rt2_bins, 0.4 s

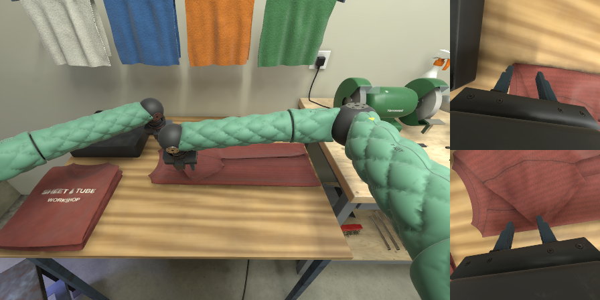R 698 156 857, 33 -1 -94, 1 -100 1, 47. L 881 276 845, 34 0 -94, 1 -100 0, 47. Base. Head 0 41. Camera 150 4 1433, 75 0 -66, 0 -100 0

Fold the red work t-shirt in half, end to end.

0 127 186 119 129 127 128 147 130 133 119 128 128 128 145 128 128 128 128 128
